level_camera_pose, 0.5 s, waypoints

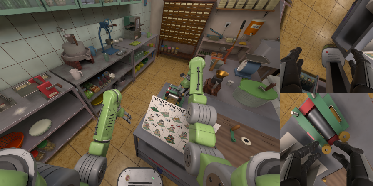R 337 534 503, 0 100 0, 94 0 34, 38, tips 19 -27 147, 18 27 147, -18 24 147, -18 -24 147. L -145 620 322, 0 100 0, 100 0 -1, 126, tips 18 74 147, 18 -74 147, -18 -74 147, -18 74 147. Base. Camera 708, 0 72 69, 100 0 0
R584634376500600500594500534038t500500500i500500500m500500500r500500500 L464655331500600500600500499126t500500500i500500500m500500500r500500500 B500500500

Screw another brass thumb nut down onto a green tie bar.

R584633376500600500511500599034t500501500i500498500 L464655330
